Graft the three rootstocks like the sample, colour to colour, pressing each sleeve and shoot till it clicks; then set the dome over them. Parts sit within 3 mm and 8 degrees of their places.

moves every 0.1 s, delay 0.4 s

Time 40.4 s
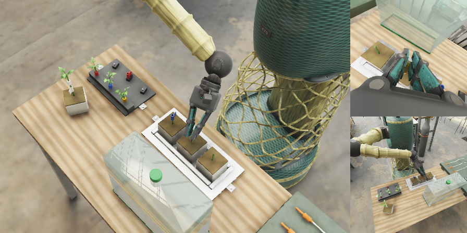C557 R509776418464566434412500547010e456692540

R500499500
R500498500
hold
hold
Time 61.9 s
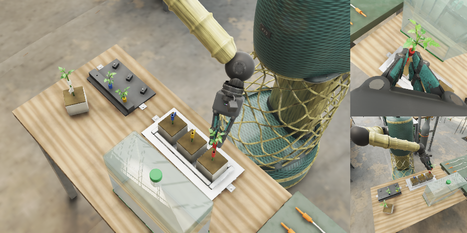C557 R528767406473573437408500539013e469675523

R501503500
R501507500
R500508500
R500507500
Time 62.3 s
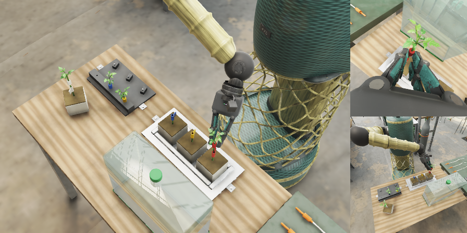C557 R527767406473573437408500539013e468675523

R501507500
R501508500
R500508500
R500507500
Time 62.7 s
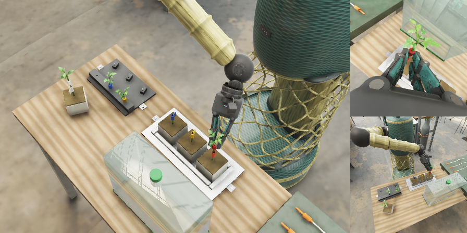C557 R527769406473573437408500539013e468676522

hold
hold
hold
R499500500
